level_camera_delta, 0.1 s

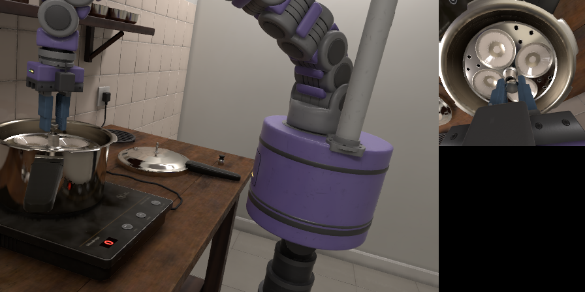R -314 220 761, -1 100 0, -64 0 -77, 23. Base. Camera 450, 5 26 96, 99 -17 0

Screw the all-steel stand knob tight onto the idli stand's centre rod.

R500502501499553500478 B500500500
